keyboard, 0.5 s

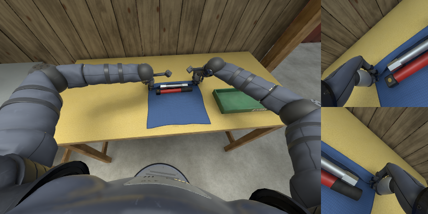R 213 494 519, 0 100 0, -8 0 100, 0, tips 16 41 124, 22 50 125, 6 47 125, -13 47 122, -28 49 109. L -57 494 477, 0 100 0, 8 0 -100, 0, tips 14 -40 125, 24 -49 125, 7 -50 127, -10 -42 56, -22 -41 51. Base. Camera 1314, 0 83 56, 100 0 0

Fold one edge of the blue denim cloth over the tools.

R> d1 r47 s3 L> a2 r46 w10 ring 0 -1 0
